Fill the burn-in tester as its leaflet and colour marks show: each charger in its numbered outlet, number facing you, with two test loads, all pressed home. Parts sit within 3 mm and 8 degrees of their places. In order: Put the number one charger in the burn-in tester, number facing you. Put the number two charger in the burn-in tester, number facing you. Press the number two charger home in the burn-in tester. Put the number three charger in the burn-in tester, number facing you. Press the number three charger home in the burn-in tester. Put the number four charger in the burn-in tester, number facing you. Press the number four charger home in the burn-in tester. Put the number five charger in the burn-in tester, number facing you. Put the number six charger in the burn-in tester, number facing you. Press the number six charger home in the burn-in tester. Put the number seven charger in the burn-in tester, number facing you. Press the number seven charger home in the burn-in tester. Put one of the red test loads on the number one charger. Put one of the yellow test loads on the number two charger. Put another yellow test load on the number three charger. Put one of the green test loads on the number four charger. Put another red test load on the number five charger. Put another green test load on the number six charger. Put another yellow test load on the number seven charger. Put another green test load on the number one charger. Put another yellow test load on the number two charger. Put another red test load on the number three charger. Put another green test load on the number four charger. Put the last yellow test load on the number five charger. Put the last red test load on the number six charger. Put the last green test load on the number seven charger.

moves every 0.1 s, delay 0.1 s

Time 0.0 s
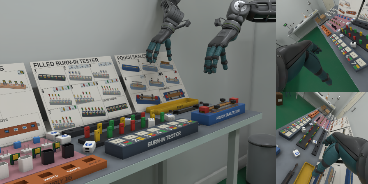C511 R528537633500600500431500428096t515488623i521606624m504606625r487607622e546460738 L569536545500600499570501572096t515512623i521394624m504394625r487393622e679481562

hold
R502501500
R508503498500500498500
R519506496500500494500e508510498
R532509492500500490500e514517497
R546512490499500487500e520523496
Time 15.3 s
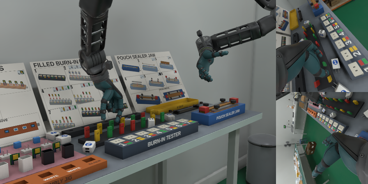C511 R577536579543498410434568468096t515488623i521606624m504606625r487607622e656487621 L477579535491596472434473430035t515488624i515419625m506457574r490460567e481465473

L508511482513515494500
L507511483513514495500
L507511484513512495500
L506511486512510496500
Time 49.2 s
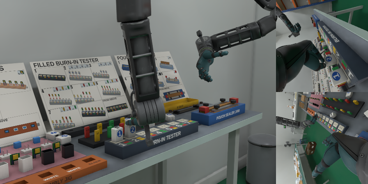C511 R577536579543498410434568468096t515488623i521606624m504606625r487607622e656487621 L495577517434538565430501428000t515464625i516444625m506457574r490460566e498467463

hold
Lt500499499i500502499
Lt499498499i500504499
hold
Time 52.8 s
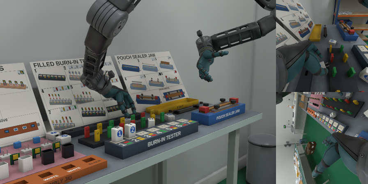C511 R577536579543498410434568468096t515488623i521606624m504606625r487607622e656487621 L492587589546586477456500410027t515482624i515424625m506457574r490460566e478494512

hold
L500507500500501501500
L500514501t500499500i500501500
L500517501t501489498i501510498m500500499r500500499
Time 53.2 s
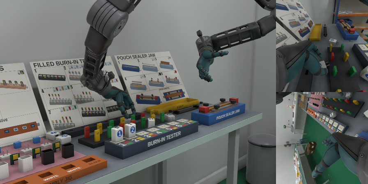C511 R577536579543498410434568468096t515488623i521606624m504606625r487607622e656487621 L492590590545586477455499411026t515482624i515424625m506457574r490460566e479495514

L500515501t500496500i500503500m500500501r500500499
L500510500t501485497i501514497m500500499r500500499
L500504500t501483496i502516496m500500497r500500497
Lt501485497i502514497
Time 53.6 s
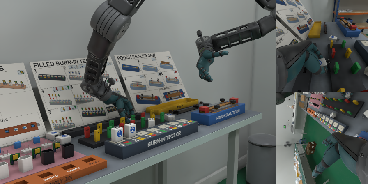C511 R577536579543498410434568468096t515488623i521606624m504606625r487607622e656487621 L492594590545586477455499411015t516474623i516431624m506457572r490460564e481497516

Lt501484496i502516496m500500497r500500497
Lt503470489i504529489m500500497r500500497
Lt504459481i506540480m500500497
Lm500500497r500500497
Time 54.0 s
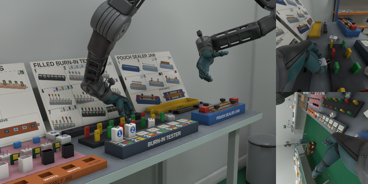C511 R577536579543498410434568468096t515488623i521606624m504606625r487607622e656487621 L492594590545586477455499411013t515473623i518432625m506457568r490460561e481497516

Lt505458480i504541479m500500497r500499497
Lt506459480i506541479m500500497
Lm500500497r500499498
L500498500
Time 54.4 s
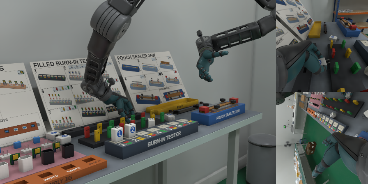C511 R577536579543498410434568468096t515488623i521606624m504606625r487607622e656487621 L492594590545586477455499411013t515472623i515432624m506457565r490459558e481497516

L500489500m500499498r500499498
L500477499501500500500
L500464495503501503500e488481472
L502458489505501506500e487475463
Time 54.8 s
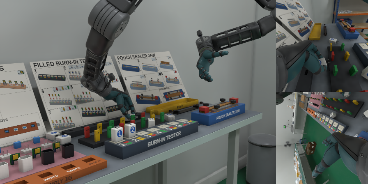C511 R577536579543498410434568468096t515488623i521606624m504606625r487607622e656487621 L492583589542588479454500411014t515473623i515432624m506456563r490458556e478493510

L505468482507502510500
L507483476510502513500
L509494473512503515500
L508498473512503516500
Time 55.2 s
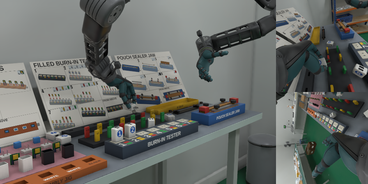C511 R577536579543498410434568468096t515488623i521606624m504606625r487607622e656487621 L494576581526596489452503413014t515473623i515432624m506456563r490458556e477483492

L507500474512502516500
L507500474512502515500
L507500473511503515500
L507500473511503516500
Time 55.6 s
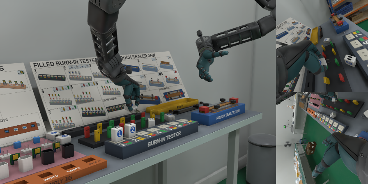C511 R577536579543498410434568468096t515488623i521606624m504606625r487607622e656487621 L496576569500600507447506416014t515473623i515432624m506456563r490458556e481475479

L508500473512503516500
L508500474512502516500
L506500478510502514500
L505501482508502512500e494484496
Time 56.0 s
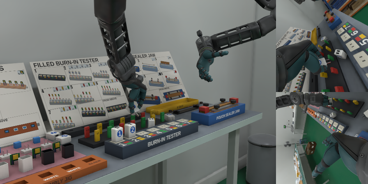C511 R577536579543498410434568468096t515488623i521606624m504606625r487607622e656487621 L498576560481596521443507418014t515473623i515432624m506456563r490458556e485466471

L504502483507502510500e488486502
L503502480509502512500e494488498
L507502476510502514500
L509502473511502515500
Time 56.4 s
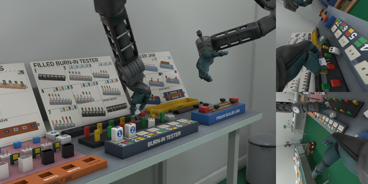C511 R577536579543498410434568468096t515488623i521606624m504606625r487607622e656487621 L500577551463586535439506421014t515473623i515432624m506456563r490458556e483462469

L507502473512502516500
L505502473512503516500
L506502474511503516500
L506502475512503516500
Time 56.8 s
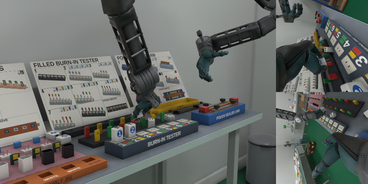C511 R577536579543498410434568468096t515488623i521606624m504606625r487607622e656487621 L502577542449572548435505424014t515473623i515432624m506456563r490458556e486462467

L506503474512502517500
L506503473512502517500
L506503475511502516500
L505507480509502513500
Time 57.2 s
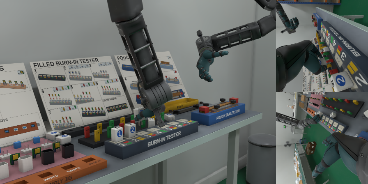C511 R577536579543498410434568468096t515488623i521606624m504606625r487607622e656487621 L504577532437549560432502427014t515473623i515432624m506456563r490458556e491468467

L503511486506501509500
L501510493504500505500
hold
hold
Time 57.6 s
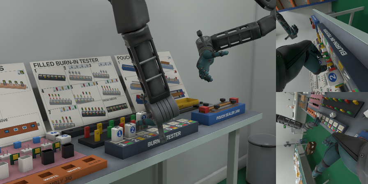C511 R577536579543498410434568468096t515488623i521606624m504606625r487607622e656487621 L505580528433539564431500428014t515473623i515432624m506456563r490458556e494474469

L499500500499500500500
hold
hold
L501502500
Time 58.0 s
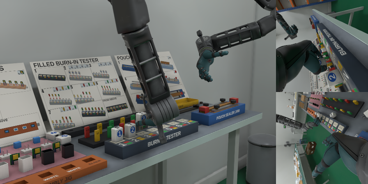C511 R577536579543498410434568468096t515488623i521606624m504606625r487607622e656487621 L504580528433539563431500428014t515473623i515432624m506456563r490458556e494473469

L501504500500500499500
L501505500
L501505499500501499500
L501505499
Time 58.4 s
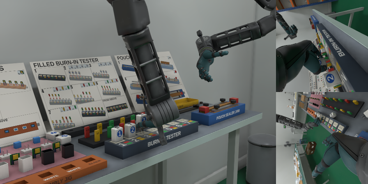C511 R577536579543498410434568468096t515488623i521606624m504606625r487607622e656487621 L505582528434540564431501428014t515473623i515432624m506456563r490458556e494475469

L501504500
L500503501
L500503500
hold
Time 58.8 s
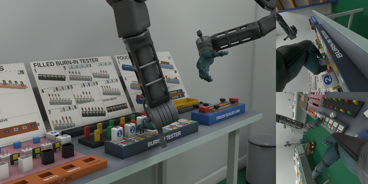C511 R577536579543498410434568468096t515488623i521606624m504606625r487607622e656487621 L505584528435540564430501428014t515473623i515432624m506456563r490458556e495476470

hold
hold
L500503500
L501506499500499500500
L501508499
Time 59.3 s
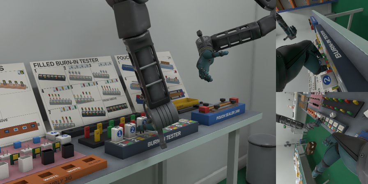C511 R577536579543498410434568468096t515488623i521606624m504606625r487607622e656487621 L505585528434540564431501428014t515472623i515431624m506456563r490458556e495477470

L501509500
L501509501
L501508501
L500508501
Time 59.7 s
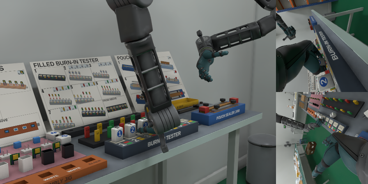C511 R577536579543498410434568468096t515488623i521606624m504606625r487607622e656487621 L506587527434539564431501428013t511472623i515431624m506456563r490458556e497480472

L499509501
L499508500
L499507499
L501507499
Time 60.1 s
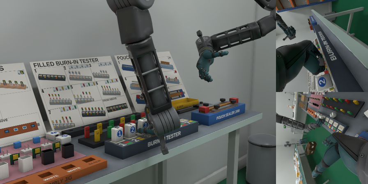C511 R577536579543498410434568468096t515488623i521606624m504606625r487607622e656487621 L505587527434539564431502427013t509471622i514430624m506456563r490458556e497480472

L502506499
L502506500e498503504
L501505501
L499501502
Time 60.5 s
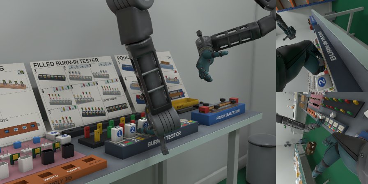C511 R577536579543498410434568468096t515488623i521606624m504606625r487607622e656487621 L506587527434539564431502427013t509471622i514430624m506456563r490458556e496481473

L498498502
L498498502
Lt509460481r500499500
L499500502
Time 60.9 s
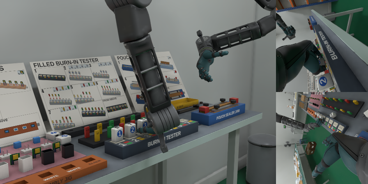C511 R577536579543498410434568468096t515488623i521606624m504606625r487607622e656487621 L505587527434540563431501428013t512471623i515430624m506456563r490457556e495479472

hold
hold
L499500501
L498501500t505469488i506534487
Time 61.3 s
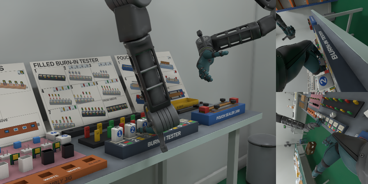C511 R577536579543498410434568468096t515488623i521606624m504606625r487607622e656487621 L505587527434540563431501428013t512471623i515430625m506456563r490457556e495479472

L499501501t502489497i502512497
Lt500501500i500499500
L500500502t500503500i500497500
Lt500503500i500497500
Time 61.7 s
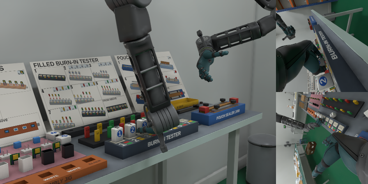C511 R577536579543498410434568468096t515488623i521606624m504606625r487607622e656487621 L505587528434540563431501428016t511474623i515428625m506456563r490457556e495479472

L500500501
L500499500i500499500
L500493500i500503500
L500486500
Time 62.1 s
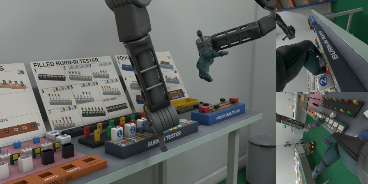C511 R577536579543498410434568468096t515488623i521606624m504606625r487607622e656487621 L505586528434540563431501428019t511476623i515427625m506456563r490457556e495478471

L500479499
L501476499
L500478500
L500483500i500502500
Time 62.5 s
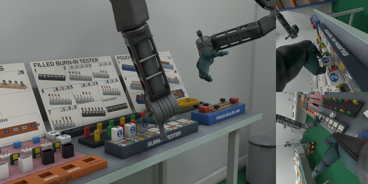C511 R577536579543498410434568468096t515488623i521606624m504606625r487607622e656487621 L505577528434541563431500428018t511476623i515429625m506456563r490457556e493470467

L500491500
Lt502504500i500499500m500501505r500502504
Lt503504501m500500506r500501505
Lt504491501i501510500m500501511r500503510
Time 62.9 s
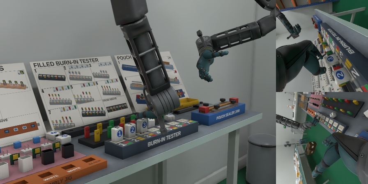C511 R577536579543498410434568468096t515488623i521606624m504606625r487607622e656487621 L505574528434540563431501428020t513478623i515429625m506456567r490458559e492468467

Lt502490501i501510501
Lt501489501i501511501m500500505r500501505
Lt500497499i500503499r500500501
Lt502482494i503518493m500500498r500499498
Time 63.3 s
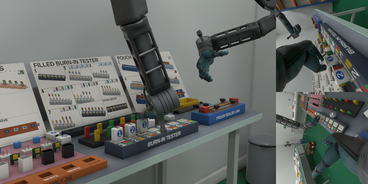C511 R577536579543498410434568468096t515488623i521606624m504606625r487607622e656487621 L505574528434540563431501428004t515468625i516440626m506457574r490460566e492468467

Lt500496499i500503499m499500500r500500499
Lt502484495i503516495m500500498r500500499
Lt502484493i503517493m500500497r500500497
Lt500503502i499496502m500500501r500500501
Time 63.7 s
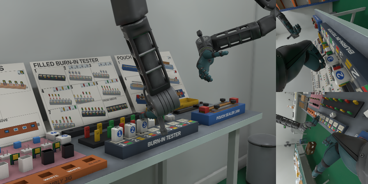C511 R577536579543498410434568468096t515488623i521606624m504606625r487607622e656487621 L505574528434540563431501428000t516459622i518449623m506457572r490459563e492468467

Lt500504501i499496501m500500501r500500501
Lt499505502i498494502m500500503r500500503
hold
L500502500t500501501
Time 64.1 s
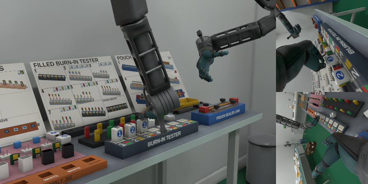C511 R577536579543498410434568468096t515488623i521606624m504606625r487607622e656487621 L505574528434540563431501428000t515464624i516444625m506457574r490460566e492468467

L500507500
L501510500
L501510499
L500510498
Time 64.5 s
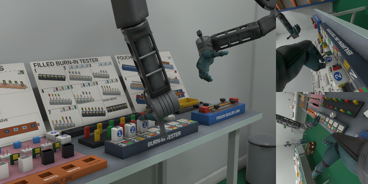C511 R577536579543498410434568468096t515488623i521606624m504606625r487607622e656487621 L505577528434539564431501428000t514463624i516442626m506457575r490460566e493471468

L501510498
Li500502500
Lt502501501
L500506500
L499503500t503501501
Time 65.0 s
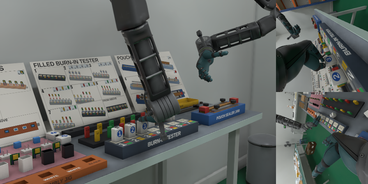C511 R577536579543498410434568468096t515488623i521606624m504606625r487607622e656487621 L505577528434538564431502428000t514463624i516442626m506457575r490460566e493472468

L498500501498500500500
L498497501
L498495501
Li500501499
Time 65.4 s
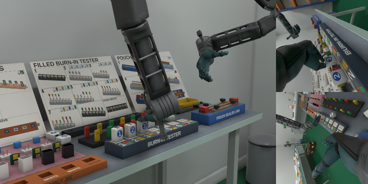C511 R577536579543498410434568468096t515488623i521606624m504606625r487607622e656487621 L505576528434540564431501428000t516464625i516444626m506457575r490460566e493470467

Lt499500500i500500499
Li500499500
Lt499499499
L498495500500501500500
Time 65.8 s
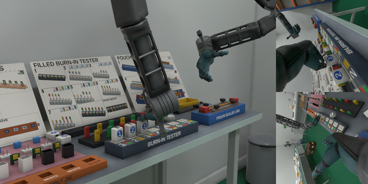C511 R577536579543498410434568468096t515488623i521606624m504606625r487607622e656487621 L505576528434540564431501428000t516464625i516444625m506457575r490460566e493469467

L496486500500502499500
L489485500502506498500t499512500i499489500
L480493501503512497500t499520500i499481500
L472501502503517496500i499482500
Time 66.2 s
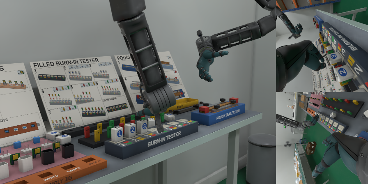C511 R577536579543498410434568468096t515488623i521606624m504606625r487607622e656487621 L501571528441540570425504434011t515472624i515435626m506457575r490460566e489464466

L469503502502519495500t500511500
L469503501500519494500
L470503502497519494500
L470503503495518495500
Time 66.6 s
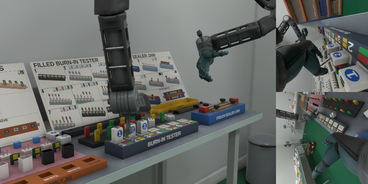C511 R577536579543498410434568468096t515488623i521606624m504606625r487607622e656487621 L489572529465544583410510457027t515483624i515424626m506457575r490460566e484463469

L471503503493517495500
L472502503491517495500e484498513
L473502503489516496500e483497514
L473501504488515497500
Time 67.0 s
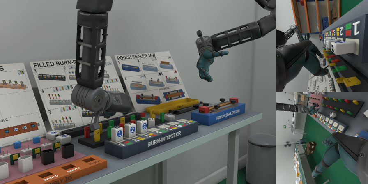C511 R577536579543498410434568468096t515488623i521606624m504606625r487607622e656487621 L478574530489555583403513478027t515483624i515424626m506457575r490460566e478462474

L476501504487515497500
L477501504486514498500
L478501504486514499500
L479501505486513500500
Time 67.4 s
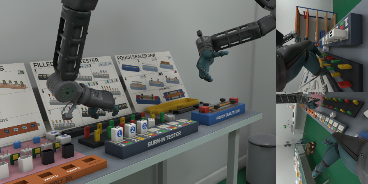C511 R577536579543498410434568468096t515488623i521606624m504606625r487607622e656487621 L470574531505568573401513494027t515483624i515424626m506457575r490460566e472462480

L480501505485513501500
L481501505484512502500
L481501504484512502500
L482501505485512503500
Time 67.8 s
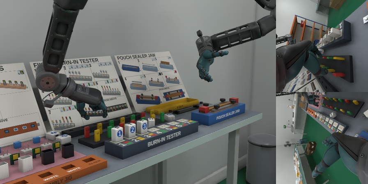C511 R577536579543498410434568468096t515488623i521606624m504606625r487607622e656487621 L462575532515582554401512509027t515483624i515424626m506457575r490460566e466461487

L484501505485512504500
L484501505484511504500
L485501504484511505500
L485501505485511506500
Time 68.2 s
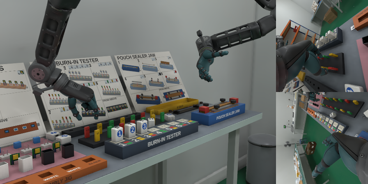C511 R577536579543498410434568468096t515488623i521606624m504606625r487607622e656487621 L454576533518594529404510525027t515483624i515424626m506457575r490460566e461461496

L486501505485511506500
L486501505485511507500
L487501505485511508500
L488502504485510508500
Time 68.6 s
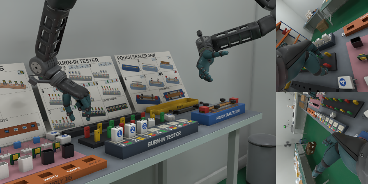C511 R577536579543498410434568468096t515488623i521606624m504606625r487607622e656487621 L448577534511599506408508538027t515483624i515424626m506457575r490460566e457460505

L488502504486510509500
L487502504486511510500e496503521
L487502504487511510500
L488503504487510511500
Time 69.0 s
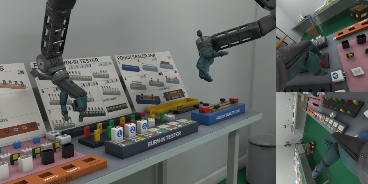C511 R577536579543498410434568468096t515488623i521606624m504606625r487607622e656487621 L442578535497599485413504550027t515483624i515424626m506457575r490460566e455462514

L488502504488509512500e500507516
L489506503488509512500
L490514502489509511500
L492520503493507508500e507521520
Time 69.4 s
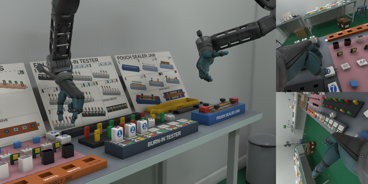C511 R577536579543498410434568468096t515488623i521606624m504606625r487607622e656487621 L437580535478593470420500561027t515483624i515424626m506457575r490460566e455466523

L496522502497503504500e510524512
L500518498
L500509500
hold
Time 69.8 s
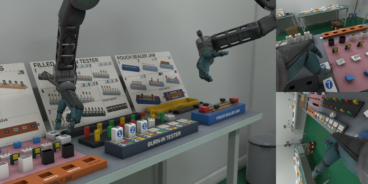C511 R577536579543498410434568468096t515488623i521606624m504606625r487607622e656487621 L436587536474591468422500563027t515483624i515424626m506457575r490460566e458473527

hold
hold
L500507501
L500514502t500498500i500501500
